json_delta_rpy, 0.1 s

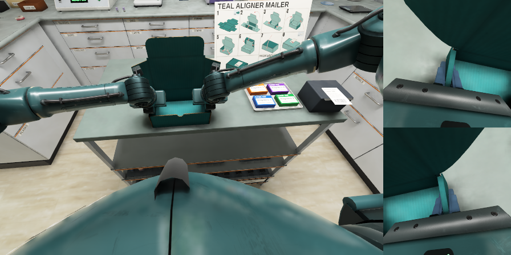R 554 -100 905, 61 0 -79, 0 -100 0, 9. L 556 100 906, 62 0 -79, 0 -100 0, 9. Base. Head -5 52. Camera 104 -7 1321, 61 -5 -79, -9 -100 0

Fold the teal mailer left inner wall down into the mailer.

{"right": {"grip": 0.07}, "left": {"grip": 0.08}, "base": {"forward": -0.1, "left": -0.5, "turn_left": 0.0}}
